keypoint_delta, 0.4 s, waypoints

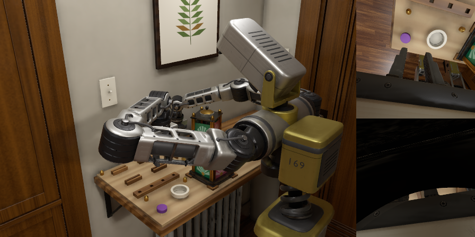R -35 672 1361, -10 99 11, 74 0 68, 23. L -64 518 918, 0 100 0, 73 0 68, 32. Base. Camera 702, -1 37 93, 100 2 0

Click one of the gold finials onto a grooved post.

R500497500517501515483501485 L500500500 B500500500
